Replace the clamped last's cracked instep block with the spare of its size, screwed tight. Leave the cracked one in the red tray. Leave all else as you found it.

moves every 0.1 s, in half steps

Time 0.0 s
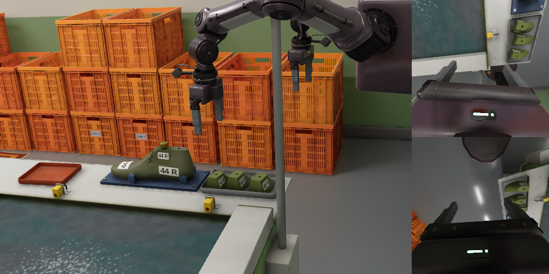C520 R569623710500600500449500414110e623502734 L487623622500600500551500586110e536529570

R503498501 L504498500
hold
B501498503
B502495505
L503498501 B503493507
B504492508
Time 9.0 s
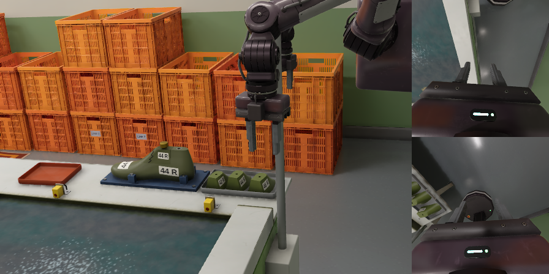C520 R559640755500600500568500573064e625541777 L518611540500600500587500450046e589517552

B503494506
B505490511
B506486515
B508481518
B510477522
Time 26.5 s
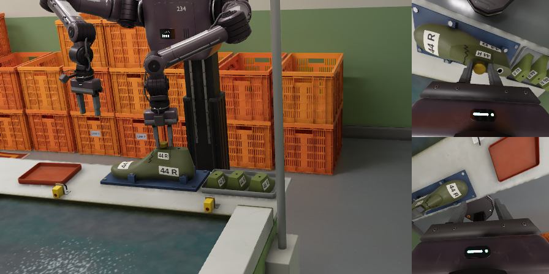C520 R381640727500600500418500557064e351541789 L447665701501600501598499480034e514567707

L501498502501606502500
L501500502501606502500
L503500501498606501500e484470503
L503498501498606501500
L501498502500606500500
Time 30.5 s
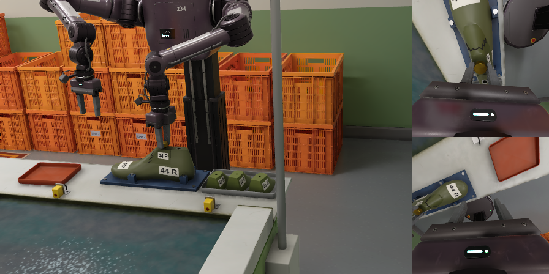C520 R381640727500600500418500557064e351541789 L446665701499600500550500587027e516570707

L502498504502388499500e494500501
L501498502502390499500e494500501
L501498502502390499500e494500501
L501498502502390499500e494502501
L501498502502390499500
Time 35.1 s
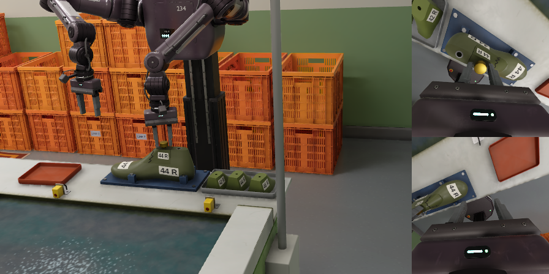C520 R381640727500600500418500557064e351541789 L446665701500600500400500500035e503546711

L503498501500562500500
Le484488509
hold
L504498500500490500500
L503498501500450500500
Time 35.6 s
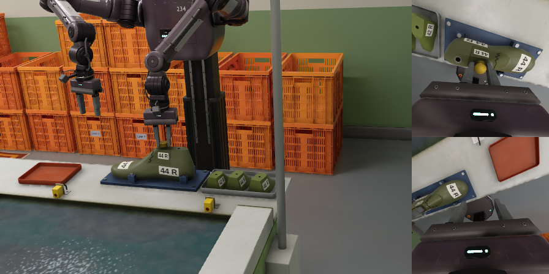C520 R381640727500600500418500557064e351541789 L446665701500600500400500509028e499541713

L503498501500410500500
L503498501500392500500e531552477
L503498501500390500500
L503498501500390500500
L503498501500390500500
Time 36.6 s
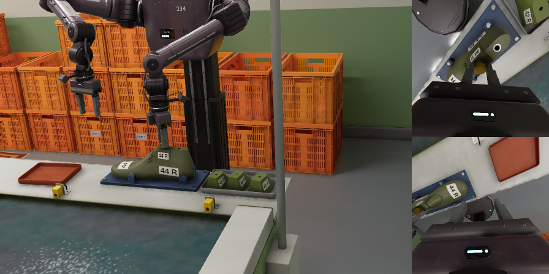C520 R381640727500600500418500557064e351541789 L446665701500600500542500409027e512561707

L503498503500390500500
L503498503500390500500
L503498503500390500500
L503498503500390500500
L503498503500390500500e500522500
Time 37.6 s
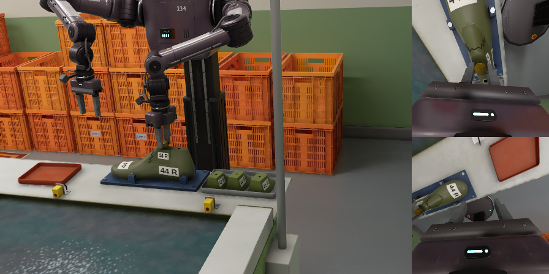C520 R381640727500600500418500557064e351541789 L447665701500600500554500584027e516571707

L502498504500390500500
L502498504500390500500e491498500
L501498502500388500500
L501498502500390500500e491498500
L501498502500390500500
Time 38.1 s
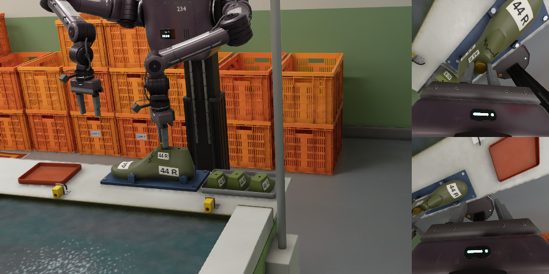C520 R381640727500600500418500557064e351541789 L447665701500600500454500589027e515570707

L501498502500388500500e494502501
L501498502500390500500e494500501
L501498502500396500500
L501498502500402500510e506536504
L503498501500432500508e504540505
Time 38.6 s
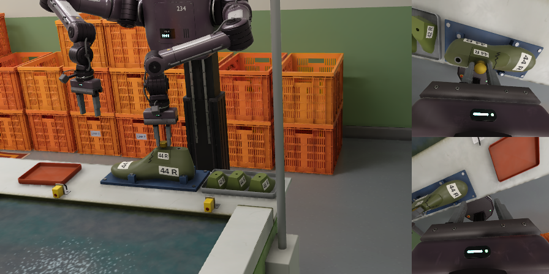C520 R381640727500600500418500557064e351541789 L446665701500600500401500512027e516574707

L503498501500472500500
hold
hold
hold
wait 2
L501498502500548500500e492472497
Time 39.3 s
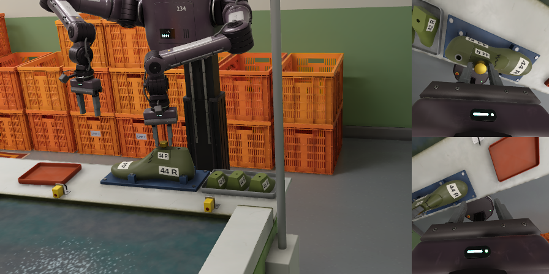C520 R381640727500600500418500557064e351541789 L446665701500600500400500506035e517576707

L501498502500594500500
L503498501500610500500e490468498
L503500503501612502500
L503498501501610502500
L503498501500610500500e484474498
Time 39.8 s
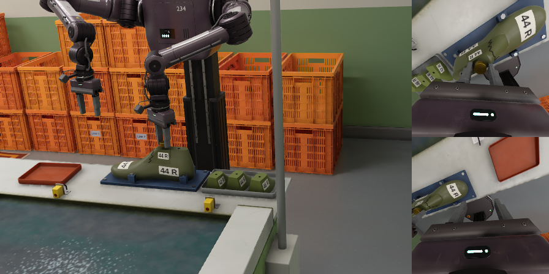C520 R381640727500600500418500557064e351541789 L446665701499600500450500587035e515568707

L501498502500612500500
L501498502500610500500
L503498501498610501500
L503498503498612501500
L503498503500612500500
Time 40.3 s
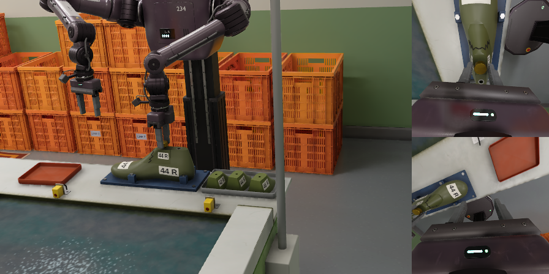C520 R381640727500600500418500557064e351541789 L446665701500600500552500585035e512561707

L503500501500610500500
L503500501500610500500e476472506
L501498502500610500500
L501498502500610500500
L503498503500610500500
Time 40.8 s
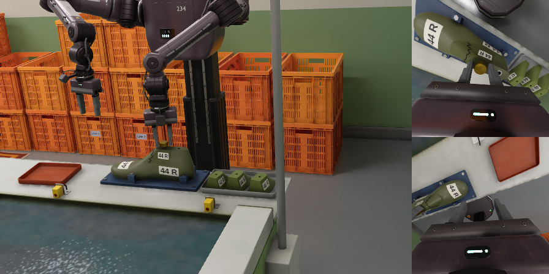C520 R381640727500600500418500557064e351541789 L446665701501600500600499495035e507553708

L503498501501612502500e495490502
L503498501501612502500e494502501
L504500500500610500500e494502501
L503500501498610501500e496506500
L501500502500610500500e502504499
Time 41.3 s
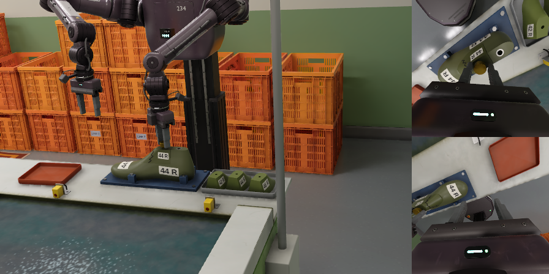C520 R381640727500600500418500557064e351541789 L446665701501600500544500410035e506551709

L503498503500612500500e498500501
L503498501500612500500e500500500
L503498501500610500500e494502501
L503500501500610500500e492500501
L501500502500610500500e496506500
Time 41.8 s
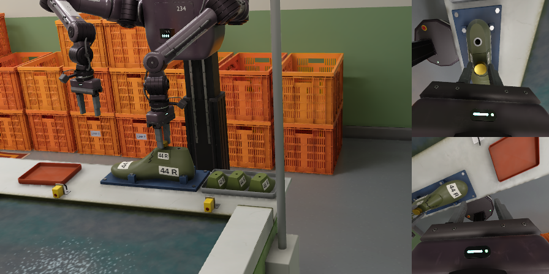C520 R381640727500600500418500557064e351541789 L447665701501600499442500418035e506550709

L501498502500610500500
L503498501501610502500
L503498501500600500500
L502500504500590500500
L501500502500570500464e463464521
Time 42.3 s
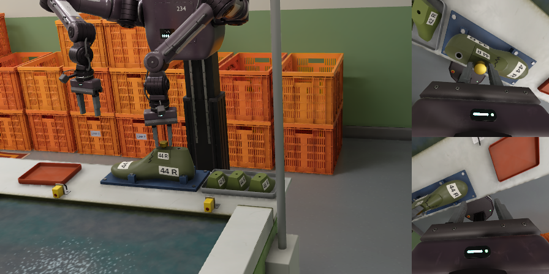C520 R381640727500600500418500557064e351541789 L446665701500600500400500503035e503545711

L503498501500532500500
hold
hold
L503498501500476500500
L503498501500432500500
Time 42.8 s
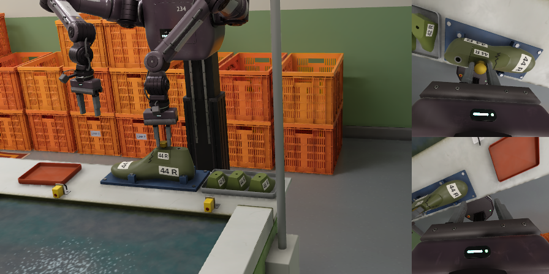C520 R381640727500600500418500557064e351541789 L446665701500600500401500510027e499542713

L503498501501400502500
L503498501500390500500e532548479
L503498501500390500500
L503496501500390500500
L503496501498390501500
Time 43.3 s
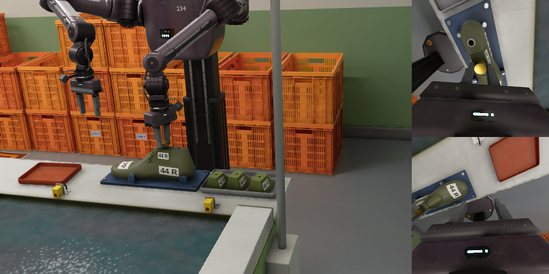C520 R381640727500600500418500557064e351541789 L446665701501600500439500421027e507552708

L503496501498388501500
L504496500500388500500
L505496502500390500500
L503496503500390500500e509520496
L503494503500390500500
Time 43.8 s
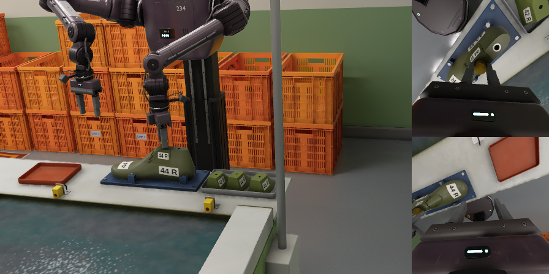C520 R381640727500600500418500557064e351541789 L446665701500600500540500408027e512561707

Re504500494 L503494503500390500500e504520498
L503494503500390500500
L503494503499390498500
L503494503500390500500
L503494503500390500500
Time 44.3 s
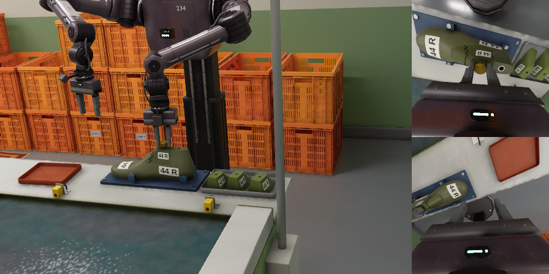C520 R381640727500600500418500557064e351540789 L446665701500600500600500491027e515568707

L502492504500390500500e496510500
L502492504500388500500e488492499
L502492504500388500500e496498500
L502492504502390499500e491498500
L502492504502390499500e494500501
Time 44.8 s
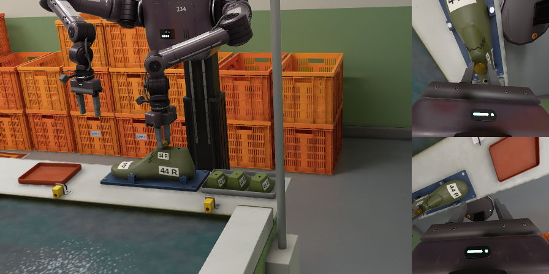C520 R381640727500600500418500557064e351541789 L447665701500600500556500583027e516569707

L502492504500390500500e491496500
L501490502500390500500e498498501
L501490502500390500500e498498501
L501490502500388500500e498498501
L501490502501388502500e493494499
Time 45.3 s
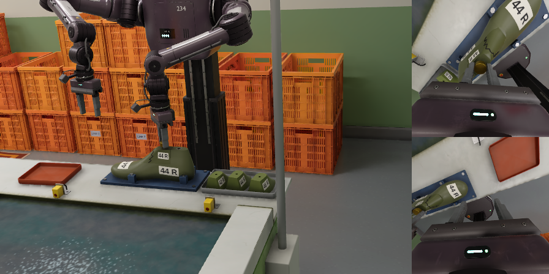C520 R381640727500600500418500557064e351541789 L447665701500600500455500589027e515569707

L501490502501390502500e493496499
L501490502501398502500
L503490501501414502500
L501488502501426502500
L501488502501438502500e504542505
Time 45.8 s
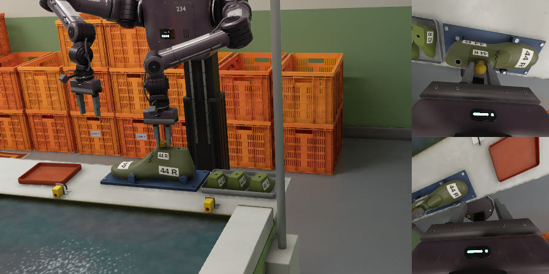C520 R381640727500600500418500557064e351541789 L446665701500600500402500520027e516572707

L503488501501466502500e504538505
hold
hold
L503494501
L503498501500500500510
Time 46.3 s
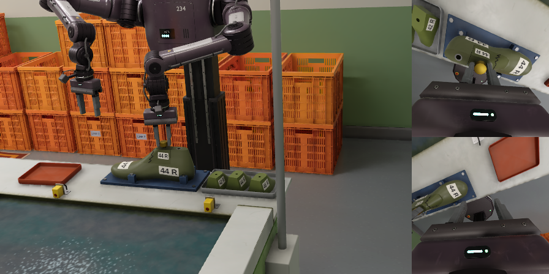C520 R381640727500600500418500557064e351541789 L446665701500600500400500505027e517578708

L503500501500500500508
hold
hold
hold
L503502503500502500500
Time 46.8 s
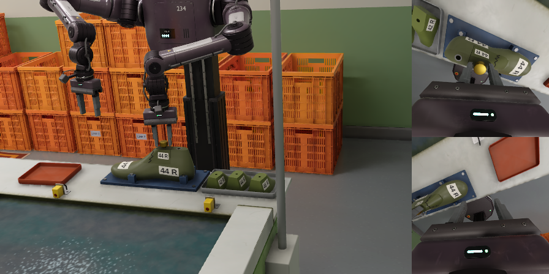C520 R381640727500600500418500557064e351541789 L446665701500600500400500505035e517577708

L504500505500510500500
L504500505500550500500e494472496
L503498503500592500500
L503498501500610500500e488468497
L503500501500614500500
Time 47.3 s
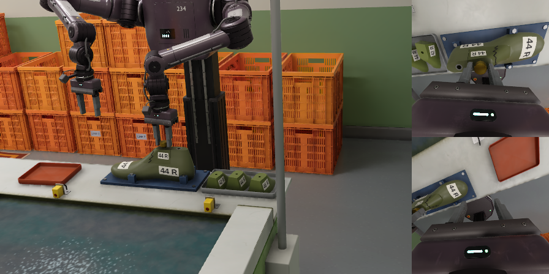C520 R381640727500600500418500557064e351541789 L446665701500600500420500560035e516571707

L503498501500614500500
L502498504500614500500e487474499
L502498504500614500500
L503498501500614500500
L503498501500614500500
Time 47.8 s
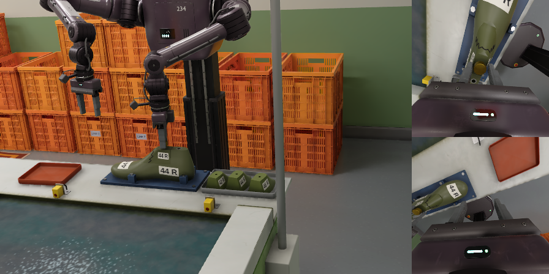C520 R381640727500600500418500557064e351541789 L446665701500600500517500599035e513564707

L503498501500614500500
L503498503500614500500
L502498504500614500500e480468505
L501498502500614500500
L503498501500614500500
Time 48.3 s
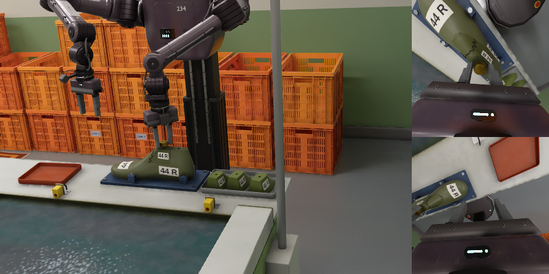C520 R381640727500600500418500557064e351541789 L446665701500600500595500530035e509556708

L503498501501614502500
L503498501501614502500
L503498501500614500500e485488505
L503498501500614500500e492498501
L503500501500614500500e494504501
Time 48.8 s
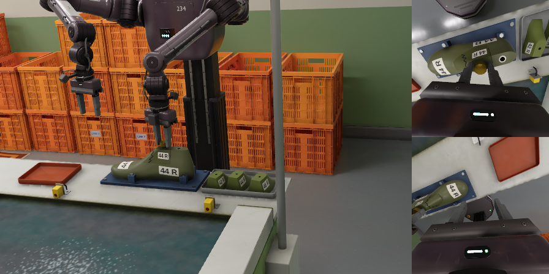C520 R381640727500600500418500557064e351541789 L446665701501600500570500429035e506551709

L503500501500606500464e497510499
L503498501500566500500
hold
L502498504501500502500
L502500504501488502500
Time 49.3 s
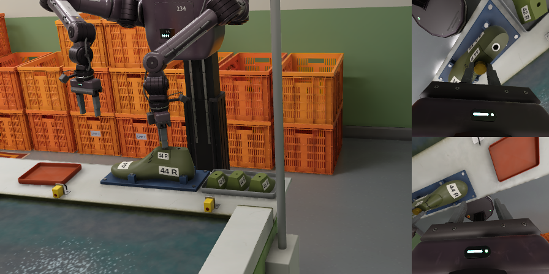C520 R381640727500600500418500557064e351541789 L446665701501600500527500404028e507551709

L503498501500450500500
L503498501500408500500
L503498501498390501500
L503496501500386500500
L503496501500386500500
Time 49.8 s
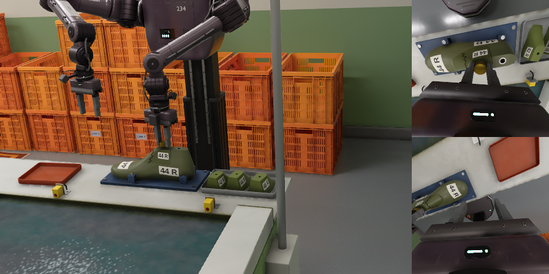C520 R381640727500600500418500557064e351541789 L446665701500600501588500453027e511559707

L503496501500386500500
L503496501500386500500e507526497
L503494501500386500500
L503494501500386500500
L503494501500386500500
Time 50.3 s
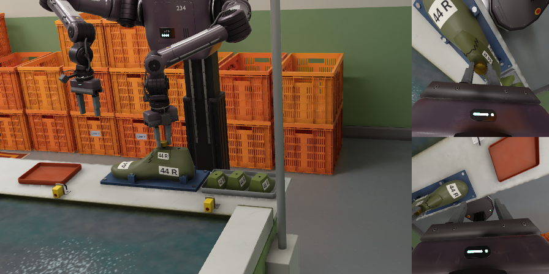C520 R381640727500600500418500557064e351540789 L446665701500600501582500557027e515567707

L503494501500386500500e500512500
L503492501500386500500e496498500
L503492501500388500500e496498500
L503492501500386500500e496496500
L503492501500386500500e496498500
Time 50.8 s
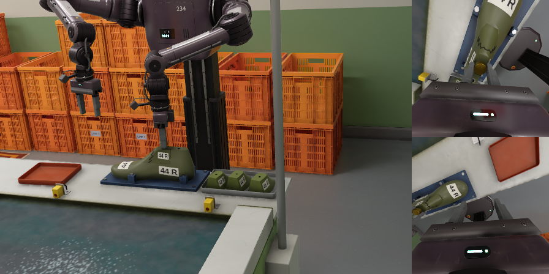C520 R381640727500600500418500557064e351541789 L446665701499600500487500599027e516569707

L503490501500386500500e491498500
L503490501500386500500e498506501
L503490503500386500500e498518501
L503490503500386500500e501522502
L503498503502396499500e502544505
